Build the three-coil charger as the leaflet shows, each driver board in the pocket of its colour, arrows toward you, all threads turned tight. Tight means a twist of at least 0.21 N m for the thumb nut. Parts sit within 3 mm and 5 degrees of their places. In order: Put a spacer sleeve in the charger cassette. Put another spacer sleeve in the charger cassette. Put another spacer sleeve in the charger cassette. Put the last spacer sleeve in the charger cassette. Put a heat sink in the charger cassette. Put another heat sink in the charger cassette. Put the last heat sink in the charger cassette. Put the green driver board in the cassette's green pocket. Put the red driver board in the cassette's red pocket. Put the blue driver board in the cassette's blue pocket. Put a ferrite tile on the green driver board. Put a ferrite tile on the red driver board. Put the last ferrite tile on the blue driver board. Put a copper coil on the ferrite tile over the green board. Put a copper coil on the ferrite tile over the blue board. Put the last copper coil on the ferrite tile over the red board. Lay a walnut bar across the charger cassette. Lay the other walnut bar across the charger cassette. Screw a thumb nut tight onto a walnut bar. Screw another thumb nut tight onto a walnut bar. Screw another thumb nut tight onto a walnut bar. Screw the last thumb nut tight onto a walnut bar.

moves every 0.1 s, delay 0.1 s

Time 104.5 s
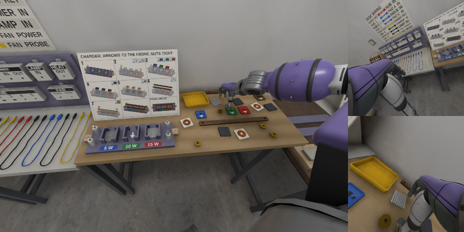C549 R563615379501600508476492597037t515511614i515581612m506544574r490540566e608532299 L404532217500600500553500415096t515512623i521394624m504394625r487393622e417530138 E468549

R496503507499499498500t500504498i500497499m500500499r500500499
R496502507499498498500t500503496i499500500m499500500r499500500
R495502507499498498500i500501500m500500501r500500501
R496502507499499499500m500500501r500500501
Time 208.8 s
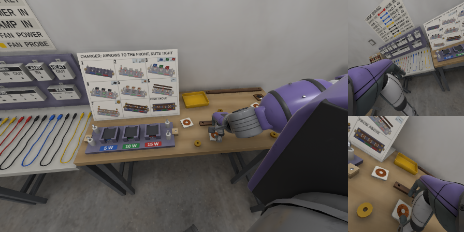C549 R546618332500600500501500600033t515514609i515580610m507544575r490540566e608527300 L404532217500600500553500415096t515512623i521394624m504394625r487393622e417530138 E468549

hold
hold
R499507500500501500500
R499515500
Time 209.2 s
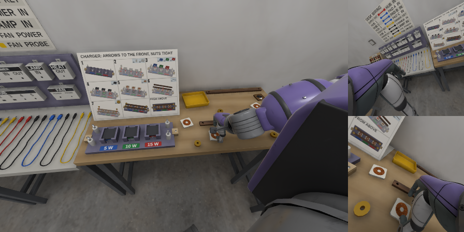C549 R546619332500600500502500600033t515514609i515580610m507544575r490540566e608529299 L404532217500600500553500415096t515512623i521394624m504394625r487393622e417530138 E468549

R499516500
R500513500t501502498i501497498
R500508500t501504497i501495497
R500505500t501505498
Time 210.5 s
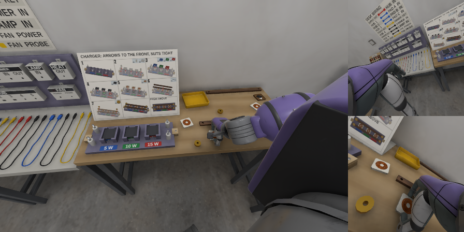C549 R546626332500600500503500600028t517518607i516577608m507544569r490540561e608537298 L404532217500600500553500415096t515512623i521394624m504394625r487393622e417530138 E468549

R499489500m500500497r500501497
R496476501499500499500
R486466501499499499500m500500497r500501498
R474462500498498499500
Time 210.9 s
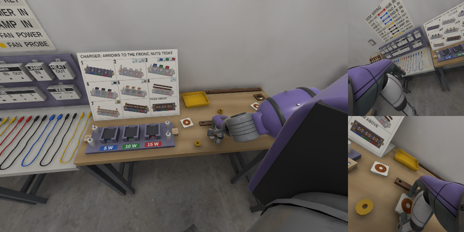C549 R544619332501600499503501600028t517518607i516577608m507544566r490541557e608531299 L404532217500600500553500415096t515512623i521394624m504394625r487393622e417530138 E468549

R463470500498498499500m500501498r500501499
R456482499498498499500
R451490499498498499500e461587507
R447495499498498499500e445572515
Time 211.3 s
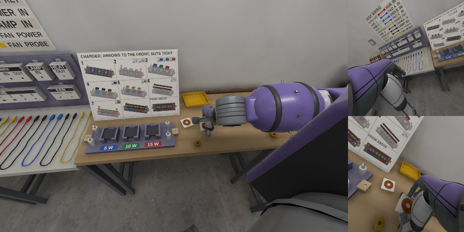C549 R527607332502600496500504600028t517518607i516577608m507545563r490542556e599561300 L404532217500600500553500415096t515512623i521394624m504394625r487393622e417530138 E468549

R447497499498498498500
R447497499498498499500
R448498499498498499500
R448499499498498499500
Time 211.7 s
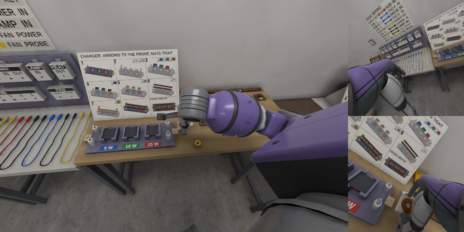C549 R504606331504600493497507600028t517518607i516577608m507545563r490542556e572579307 L404531217500600500553500415096t515512623i521394624m504394625r487393622e417530138 E468549

R448498499498497499500e444508512
R449498499e450497514
R448498499498498500500e450492514
R449499499498498500500e451494508 L500500500
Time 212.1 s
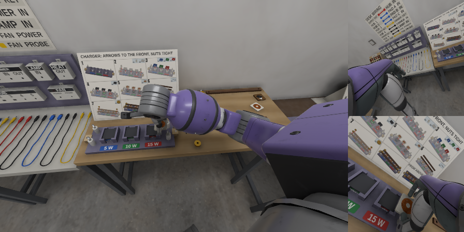C549 R481605330507599490494510599028t517518607i516577608m507545563r490542556e548580313 L404532217500600500553500415096t515512623i521394624m504394625r487393622e417530138 E468549

R449502500498498500500e452496501
R450506499498498500500e454496497
R463513499499498500500
R476519500499499500500
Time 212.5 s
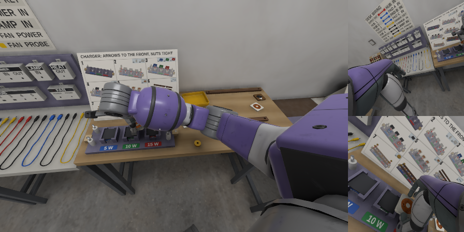C549 R460607330508599487491514599028t517518607i516577608m507545563r490542556e529578312 L404532217500600500553500415096t515512623i521394624m504394625r487393622e417530138 E468549

R488515500
hold
hold
Rt499512496i502487496m500500499r500501499
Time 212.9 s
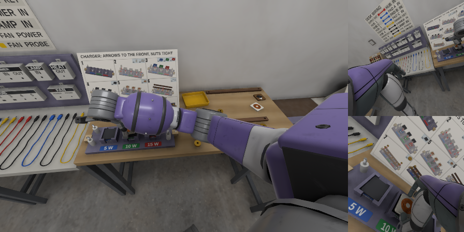C549 R455612330509599486490514598028t517518607i516577608m507545563r490542556e527579311 L404532217500600500553500415096t515512623i521394624m504394625r487393622e417530138 E468549

hold
R501501501
R502503501
R502504501
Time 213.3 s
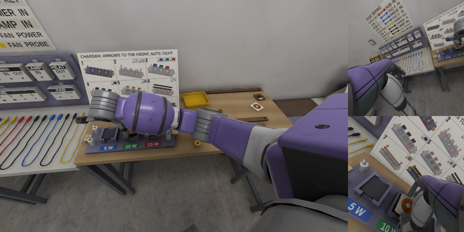C549 R455612330508599486490514598028t517518607i517577608m507545563r490543555e527579311 L404532217500600500553500415096t515512623i521394624m504394625r487393622e417530138 E468549

R501504500
R500504500
R500504500
R499502501
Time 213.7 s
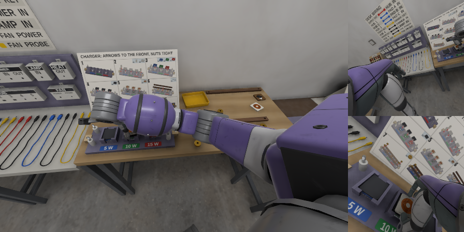C549 R456614330508599486490514598028t517518607i517577608m507545563r490543555e528580311 L404532217500600500553500415096t515512623i521394624m504394625r487393622e417530138 E468549

R499501501
R498500502
R497500502500500501500
R498501502503500504500
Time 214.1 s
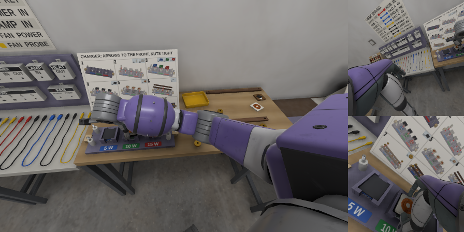C549 R455614331508599486490515598028t516518607i517577608m507545563r490543555e527580311 L404532217500600500553500415096t515512623i521394624m504394625r487393622e417530138 E468549

R501502501506500508500
R502503500507500509500
R502504500507500509500
R502504500505500506500
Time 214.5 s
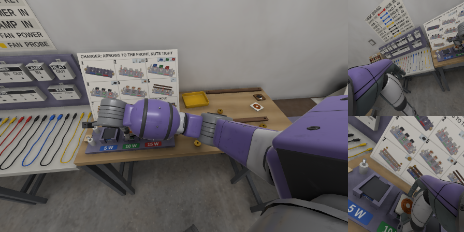C549 R455615331497600494489505599028t516518608i517577608m507545563r490543555e534583309 L404532217500600500553500415096t515512623i521394624m504394625r487393622e417530138 E468549

R502504500503500503500
hold
hold
hold
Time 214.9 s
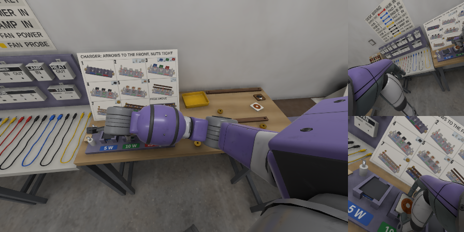C549 R455616330493600498488501599028t517518607i517577608m507545563r490543555e536584309 L404532217500600500553500415096t515512623i521394624m504394625r487393622e417530139 E468549

Rt500506498i501494498
Rt500499500i500499500
Ri500501500
Rt499498501i499502501
R500500500t499498501i499503502
Rt499497503i499503503
hold
R501498500m500499505r500498504
R507491502t500499500m500498507r500499505
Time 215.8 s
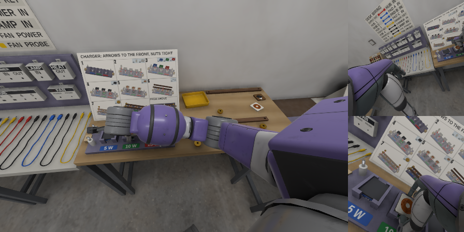C549 R455616330493600498488501599034t516514610i516581611m507545563r490543556e536584309 L404532217500600500553500415096t515512623i521394624m504394625r487393622e417530138 E468549

R516485505500499500500m500498507r500499506
R530486509501497499500m500500506r500499506e530491511
R542491513501495498500t499500499m500501505
R547495515500494498500r500499503
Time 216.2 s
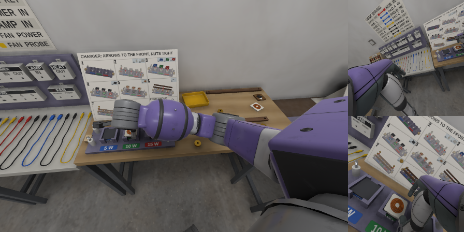C549 R465611334494600499485500599034t516513610i516581611m507543572r490541563e548580312 L404532217500600500553500415096t515512623i521394624m504394625r487393622e417530138 E468549

R548497515500495499500r500499502
R548497515500495499500
R548498514500495498500e552477498
R549499515501495498500e552472496
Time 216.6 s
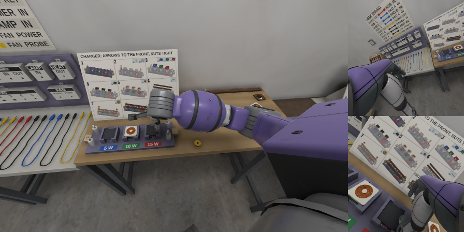C549 R486609340496600499477500597034t515513609i516581611m507544574r490540566e572573312 L404532217500600500553500415096t515512623i521394624m504394625r487393622e417530138 E468549

R549500516501495498500e551469491
R547505515500495498500e547468488
R545511514500495499500
R533520510500496499500
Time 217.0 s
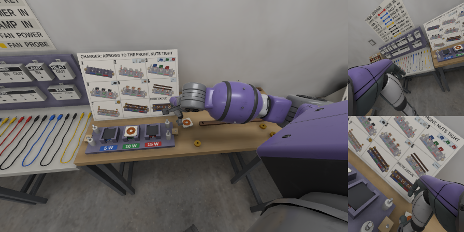C549 R508611347499600500470499595034t515513609i516581611m507544574r490540566e593559307 L404532218500600500553500415096t515512623i521394624m504394625r487393622e417530138 E468549

R520524506500497499500
R508517503500498499500
hold
R500501500
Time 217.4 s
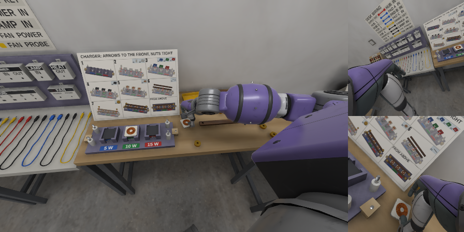C549 R515618349500600500466500594034t515513609i516581611m507544574r490540566e596558305 L404532217500600500553500415096t515512623i521394624m504394625r487393622e417530138 E468549

hold
R500501500
R500508500
R500515500
R500515500500499500500
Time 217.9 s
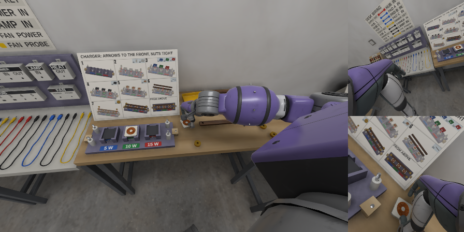C549 R516622350500600500466500594034t515513609i516581611m507544574r490540566e596559305 L404532217500600500553500415096t515512623i521394624m504394625r487393622e417530138 E468549

R500512500t501503497i500497496
R500509500t501505497i500495496
R500506500t501505498i501495498
R500503500t501505499i501495500
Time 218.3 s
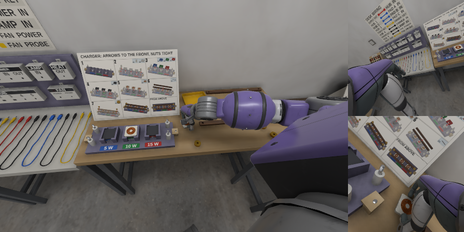C549 R515626350500600500465500594028t516517607i516577607m507544574r490540566e595561304 L404532217500600500553500415096t515512623i521394624m504394625r487393622e417530138 E468549

Rt500502500i500498500
Rt500507498i501494498m500500498r500501498
Rt500511498i501490497m500500497r500500497
Rt501512497i502488496m500500497r500500497
Rm500500497r500500497
Rm500500497r500500497
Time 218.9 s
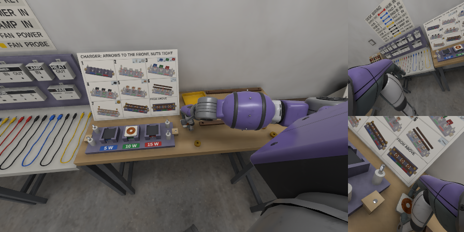C549 R515626350500600500465500594028t516518607i516577608m507544571r490540563e595561304 L404532217500600500553500415096t515512623i521394624m504394625r487393622e417530138 E468549

Rm500500497r500500497
R500499500
R499488500500501500500m500500497r500501497
R497473500500502500500
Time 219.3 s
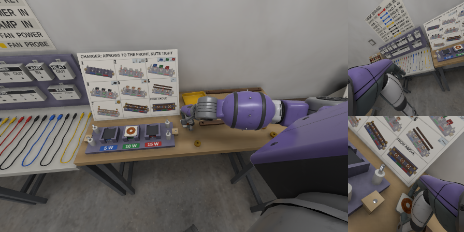C549 R515625349500600500465500594027t517518607i516577608m507544568r490540559e595560304 L404532217500600500553500415096t515512623i521394624m504394625r487393622e417530138 E468549

R488462497499503499500t500511497m500500497r500501498
R476459494498503498500
R463467491497504498500m500501498r500501499e465516520
R454482489497504499500
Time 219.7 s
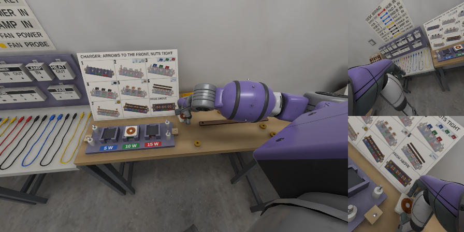C549 R508609348501600498470502595028t517518607i516577608m507544564r490542557e587563310 L404532217500600500553500415096t515512623i521394624m504394625r487393622e417530138 E468549

R448492487498504499500
R447499486498504498500
R448503487498504498500
R448505487498504498500
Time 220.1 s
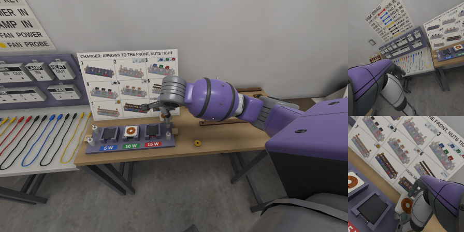C549 R486606342504600494476507597028t517518607i516577608m507545563r490542556e561574315 L404532217500600500553500415096t515512623i521394624m504394625r487393622e417530138 E468549

R447505486498504498500e440508502
R447504486498504499500e441503499
R447504487498504499500e442501495
R448505487499504499500e444499492
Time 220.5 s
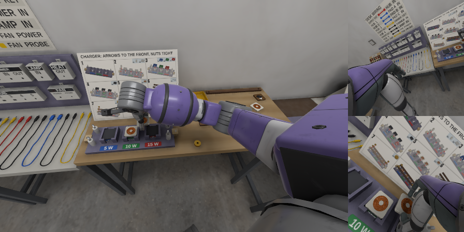C549 R462608336506599490482511598028t517518607i516577608m507545563r490542556e534576315 L404532218500600500553500415096t515512623i521394624m504394625r487393622e417530138 E468549

R448504486499504499500
R449504486498504498500
R457504489499503499500
R466505491499502500500
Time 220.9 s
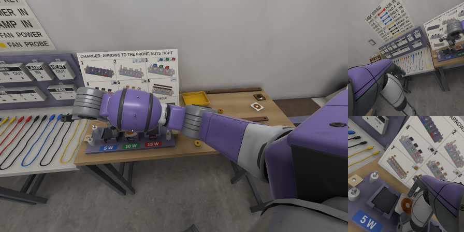C549 R440610329508599487489514598028t517518607i516577608m507545563r490542556e511573309 L404531217500600500553500415096t515512623i521394624m504394625r487393622e417530138 E468549

R481504495
R494501499
hold
hold
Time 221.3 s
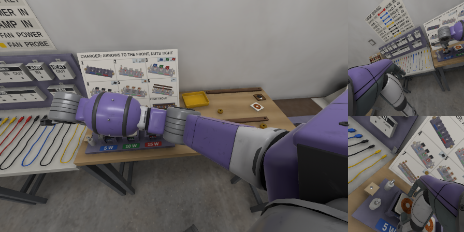C549 R433611328508599486490514598028t517518607i516577608m507545563r490542556e506572306 L404531217500600500553500415096t515512623i521394624m504394625r487393622e417530138 E468549

hold
hold
R500501500500500499500
R500502500501501498500
R500503500501501498500
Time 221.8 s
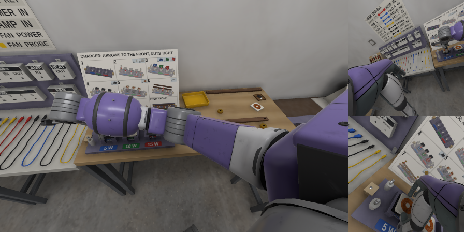C549 R433612328509599486490514598028t517518607i516577608m507545563r490542556e506572306 L404531217500600500553500415096t515512623i521394624m504394625r487393622e417530138 E468549

R500504500500500498500
R500505500
R500504500500500500500t499511496m500500499r500501499
R500503500
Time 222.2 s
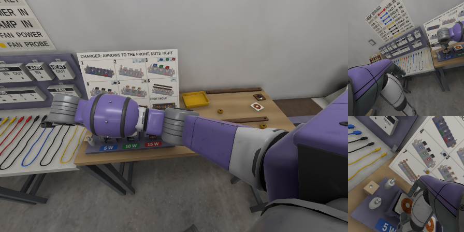C549 R433614328511598487491514599028t517518607i516577608m507545563r490542556e505572305 L404531217500600500553500415096t515512623i521394624m504394625r487393622e417530138 E468549

R500502501
R499501502
R497500503
R497500502502500502500
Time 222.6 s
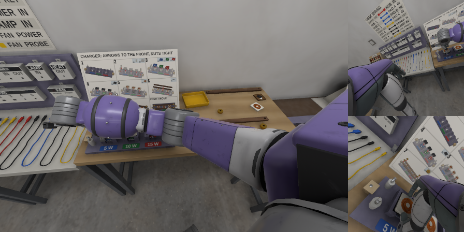C549 R433614328511599487491514599028t516518607i516577608m507545562r490543556e505572305 L404531217500600500553500415096t515512623i521394624m504394625r487393622e417530138 E468549

R500501501505500506500
R501503500507500509500
R501504500507500509500e517509503
R502504500506500508500
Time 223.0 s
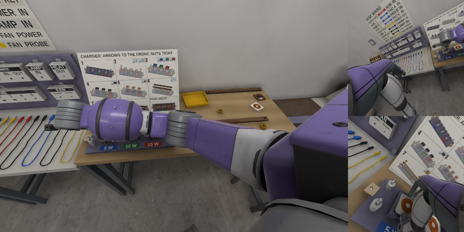C549 R432615328502600494490506599028t516518607i516577608m507545562r490543556e510576306 L404531217500600500553500415096t515512623i521394624m504394625r487393622e417530138 E468549

R502504500504500505500
R502504500
hold
hold
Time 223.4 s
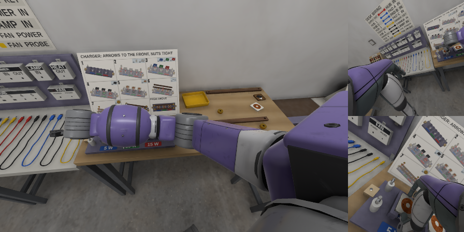C549 R433616328495600499490500599028t516518607i516577608m507545562r490543556e513577306 L404532217500600500553500415096t515512623i521394624m504394625r487393622e417530138 E468549

Rt500506498i501494498
R500501500t500500501i500499500
Rt500499500i500501500
R500500500t499498501i499502501
Rt499497502i499503503
Ri499503503
Rt500497502i500501502m500500502r500499502
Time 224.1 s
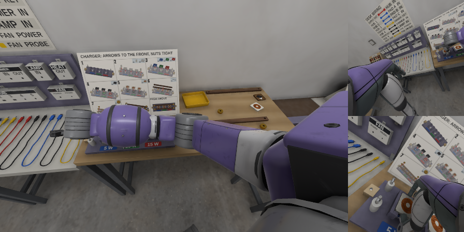C549 R433616328496600499490500599033t516515609i515581611m507545562r490543556e513577306 L404532217500600500553500415096t515512623i521394624m504394625r487393622e417530138 E468549

R501498500t500498501m500499506r500499505
R504486501500502500500t500499500i500499500m500498507r500499505
R510475503500504500500m500499507r500499505
R526476505500506500500m500500506r500499505
R543483508500508500500r500499504
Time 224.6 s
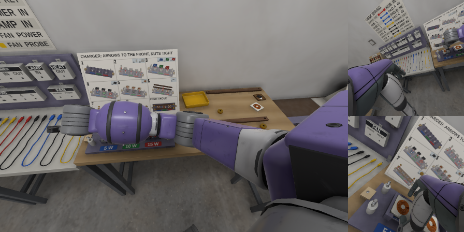C549 R436609329495600500494500600033t516514610i515580611m507543571r490541562e516576309 L404532217500600500553500415096t515512623i521394624m504394625r487393622e417530138 E468549

R550492510499509499500r500499503e536504511
R552499510499510499500e540505510
R551503510500510499500e541506506
R553505510500510499500e543506503
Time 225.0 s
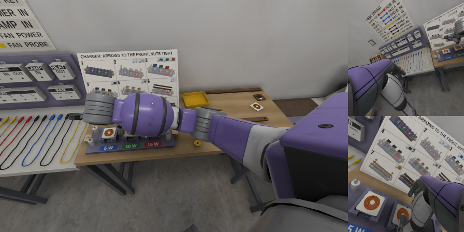C549 R458606333495600500508501600033t516514610i515580611m507543574r490540566e533579312 L404532217500600500553500415096t515512623i521394624m504394625r487393622e417530138 E468549

R553504510499509499500
R553505510499509499500e545500501
R553504511500509499500e545496500
R552504511500510499500e545495497
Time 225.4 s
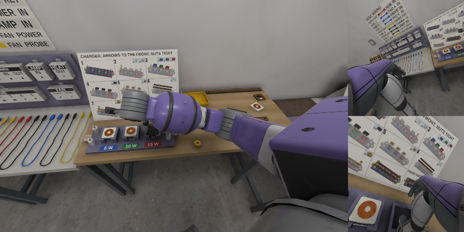C549 R481608338496600500522501598033t516514610i515580611m507543574r490540566e554579313 L404532217500600500553500415096t515512623i521394624m504394625r487393622e417530138 E468549

R551504510499510499500e544494494
R551504510499509499500e544491493
R552504511500509499500e545488492
R552505511500509500500e544484490
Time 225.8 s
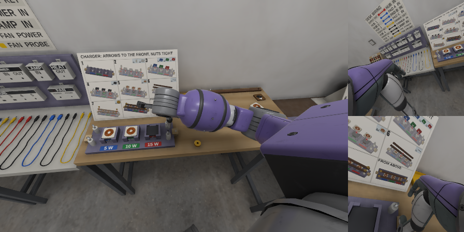C549 R505610342497600500535501594033t516514610i515580611m507543574r490540566e573575310 L404532217500600500553500415096t515512623i521394624m504394625r487393622e417530138 E468549

R551504512500509500500e542481489
R552504512500509499500e540476489
R552504513499510499500
R551504514500510499500
